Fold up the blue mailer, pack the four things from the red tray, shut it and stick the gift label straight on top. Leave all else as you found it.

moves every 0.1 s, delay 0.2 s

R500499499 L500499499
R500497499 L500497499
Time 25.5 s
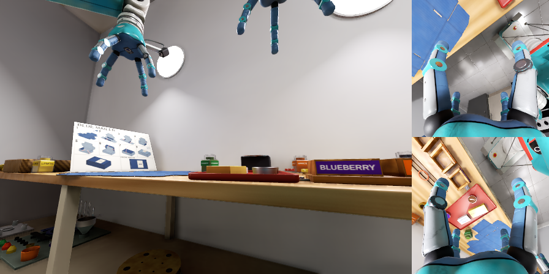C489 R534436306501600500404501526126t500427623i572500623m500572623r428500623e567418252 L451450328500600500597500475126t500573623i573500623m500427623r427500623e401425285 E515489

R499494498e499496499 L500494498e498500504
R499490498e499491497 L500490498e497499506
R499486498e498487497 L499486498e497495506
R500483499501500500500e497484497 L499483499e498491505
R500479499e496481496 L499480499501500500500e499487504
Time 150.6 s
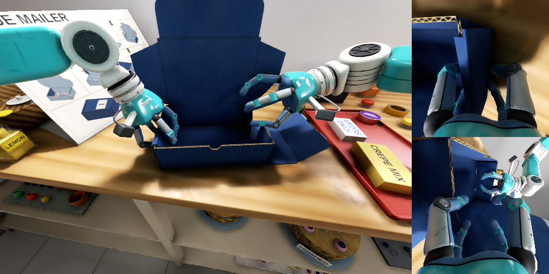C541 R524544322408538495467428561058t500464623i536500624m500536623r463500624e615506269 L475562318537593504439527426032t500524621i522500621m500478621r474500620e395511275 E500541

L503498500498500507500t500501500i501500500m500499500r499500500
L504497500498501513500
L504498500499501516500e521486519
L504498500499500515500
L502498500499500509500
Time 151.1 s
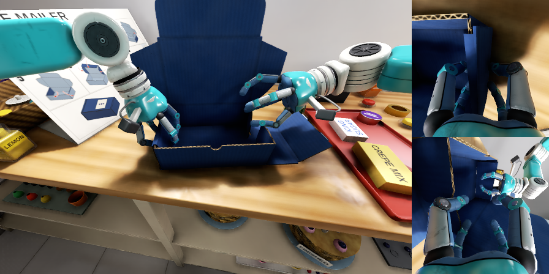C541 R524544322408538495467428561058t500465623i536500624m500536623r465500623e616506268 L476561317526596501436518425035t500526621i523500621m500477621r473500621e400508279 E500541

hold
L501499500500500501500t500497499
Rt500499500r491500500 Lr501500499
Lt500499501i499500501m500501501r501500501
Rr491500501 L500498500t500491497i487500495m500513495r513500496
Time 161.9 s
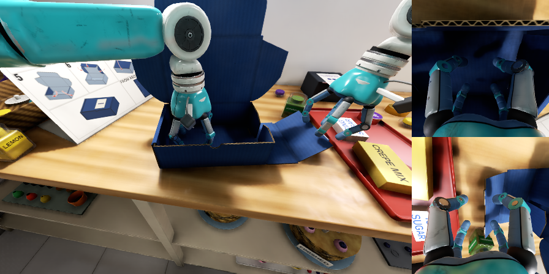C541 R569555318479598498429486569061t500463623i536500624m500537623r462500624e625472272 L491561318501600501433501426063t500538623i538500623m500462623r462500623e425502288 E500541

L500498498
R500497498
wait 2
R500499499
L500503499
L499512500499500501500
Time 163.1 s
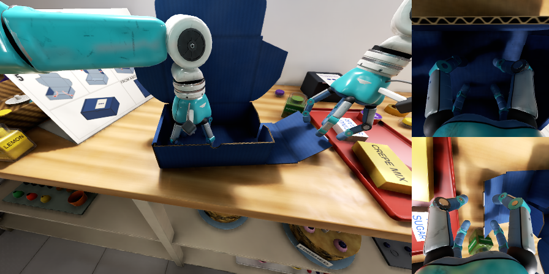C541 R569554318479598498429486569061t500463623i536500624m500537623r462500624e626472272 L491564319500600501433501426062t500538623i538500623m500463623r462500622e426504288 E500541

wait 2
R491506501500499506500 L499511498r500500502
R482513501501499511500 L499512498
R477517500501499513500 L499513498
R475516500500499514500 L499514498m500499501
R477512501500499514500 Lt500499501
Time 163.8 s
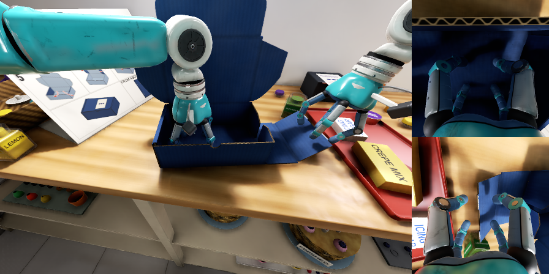C541 R565557318471596498430480568061t500463623i536500624m500537623r462500624e626475272 L491564319500600501433501426062t500538623i538500623m500463623r462500622e426504288 E500541

R480505501500499512500
R485496500500500508500 Li500500501
R487488500r501500499 L499514498499500500500
R490484501500500501500 Lr499500502
R491483501e499488504
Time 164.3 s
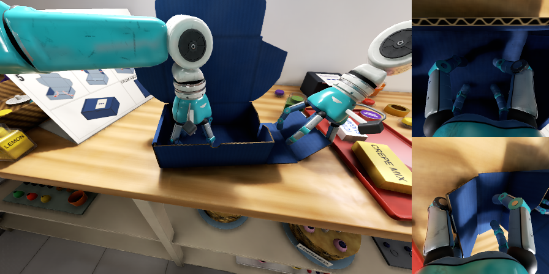C541 R553561318451587498435465567061t500463623i536500624m500537623r462500624e624484271 L491564319500600501433500426062t500538623i538500623m500463623r462500623e426504288 E500541

R491483500t500501500 Lm500498501
R490482501t500502499
R486481500500500498500r502500500 Li501500502
R481480500500500495500
R477482500499500490500
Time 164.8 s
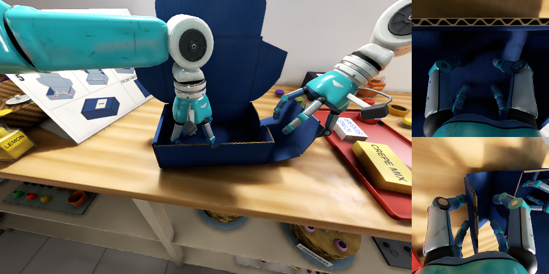C541 R548553317450587498435464567061t500462623i536500624m500537623r462500623e624479273 L491564319499600501433500426062t500538623i538500623m500463623r462500623e426504288 E500541

R475486499500500485500t500502500r503500500
R474491499500499482500 Lm500498501
R474494499500500482500 Lt500499499
R473497500501500482500r504500500
R475499500501500482500
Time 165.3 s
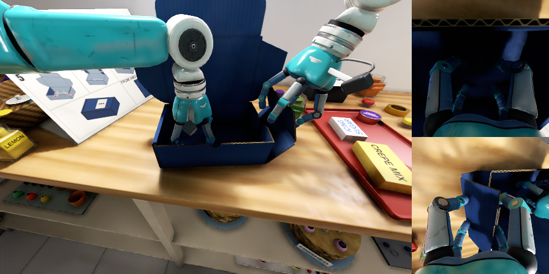C541 R537544317469595499429478567059t500464623i536500624m500537623r462500623e613471283 L491564319500600501433501426062t500538624i537500623m500462623r462500623e426504288 E500541

R484497500500500485500r504500500 Lt500501500
R497492501500500490500t500499500 Li502500501
R518482502500500497500e511483495
R537475503499500504500
R548478504499500510500
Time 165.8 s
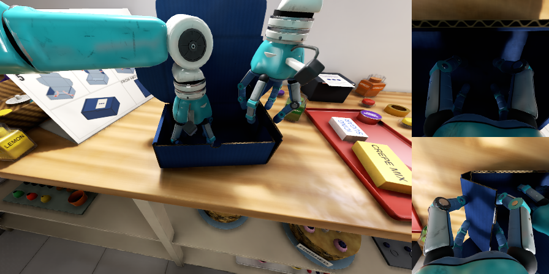C541 R528542316497600500426498567059t500464623i536500624m500537623r464500623e595465293 L492564319500600501433501426062t500537623i537500623m500462623r462500623e426504288 E500541

R551487503499500514500r499500500 Li503500501
R546495503499500516500
R539502503499500516500r498500500
R529504504500500512500
R520503503500500508500e515501484
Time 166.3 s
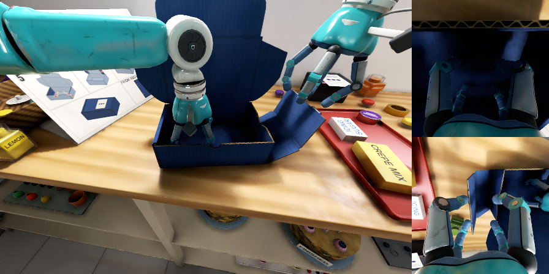C541 R551533317478598499428485567060t500464623i536500624m500537623r465500623e620462278 L491564319500600502433501426062t500538623i537500623m500462623r462500623e426504288 E500541

R509501502e506498493 Li503500502
R503500502 Lm500499501
Li504500502
Lt500500501
Lm500499500
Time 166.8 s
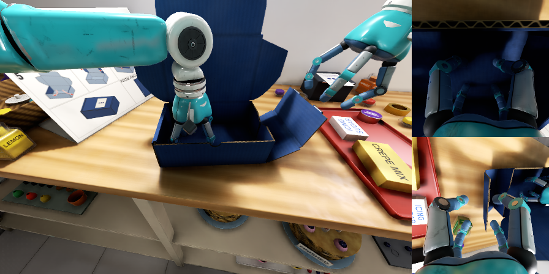C541 R560534318466594499430475567060t500464623i536500624m500537623r464500623e628462270 L492563319500600502433501426062t500538623i537500623m500462623r462500623e426504288 E500541

hold
R500500502
R500501503
R500501503
Lt500500499
Li505500501
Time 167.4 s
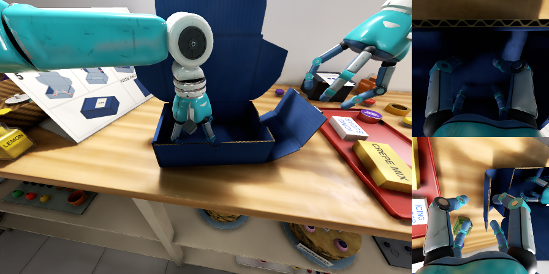C541 R560534318466594499430476567060t500464623i536500624m500537623r464500623e627462270 L492563319500600501433501426062t500538623i537500623m500462623r462500623e426504288 E500541

hold
R501502502500500501500t500504500i494500499m500495500r505500500
R507509503500500504500 Li505500502
R511517504499500506500t500504500i494500500m500495500
R508524506499500508500t500504500i495500500m500495500r505500500 Li505500502
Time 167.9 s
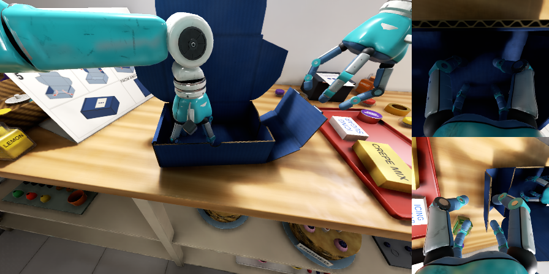C541 R560535319465594499430475567056t500465623i534500623m500535623r465500623e627463270 L492563319500600502433501426062t500537623i537500623m500462623r462500623e426504288 E500541

R501529507500500509500t500504500i496500500m500495500r505500500 Lm500500501
R492530507500500508500t500504500i495500500m500495500r505500500 Lt500500501
R486526506500500508500t500504500i495500500m500495500r505500500
R481514504500500508500t500504500i495500500m500495500r505500500 Li506500502
R479502502499500509500t500504500i495500500m500495500r505500500
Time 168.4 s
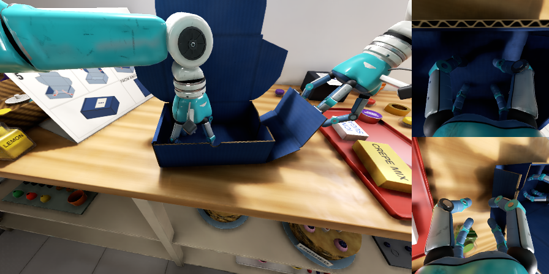C541 R560549321451587498435465567043t500471623i527500623m500528623r472500623e628473269 L491563319500600502433501426062t500538623i537500623m500462623r462500623e426504288 E500541

R478494501499500508500t500504500i495500500m500495500r505500500 Li506500502
R479491501500500507500t500504500i495500500m500495500r505500500
R478489500500500506500t500504500i495500500m500495500r505500500e495501504
R478490500499500506500t500504500i495500500m500495500r505500500e494500505
R478492500500500505500t500504500i495500500m500495500r505500500 Lt500501500
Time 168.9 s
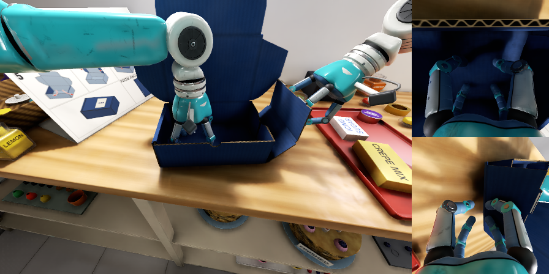C541 R549548322439579498441456568030t500477623i520500623m500521623r479500623e625480271 L492564319500600501433501426062t500537623i537500623m500462623r462500623e426504288 E500541

R477495500500500504500t500504500i495500500m500496500r505500500
R476497500499500504500t500504500i495500500m500496500r505500500 Li507500502
R477498500499500505500t500504500i496500500m500496500r505500500
R478500500500500505500t500504500i496500500m500496500r505500500
R481501500500500504500t500504500i496500500m500496500r505500499 Lm500501500
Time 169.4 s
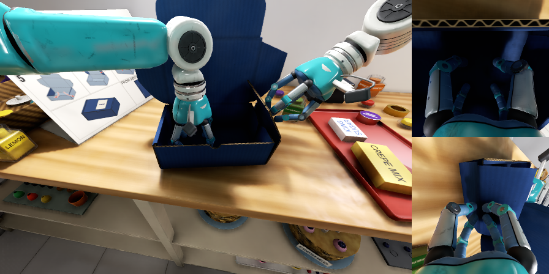C541 R536546321432573497445452568018t500483623i513500623m500514623r486500623e622483274 L492565319500600501433501426062t500538623i537500623m500462623r462500623e426504288 E500541

R488502500t500504500i496500500m500496500r501500500
R490504499t500505500i495500500m500496500r499500501
R490509499i495500500m500496500 Lr500500501
R490513500t500505500i495500500m500495500
R489517500t500505500m500495500 Li508500502
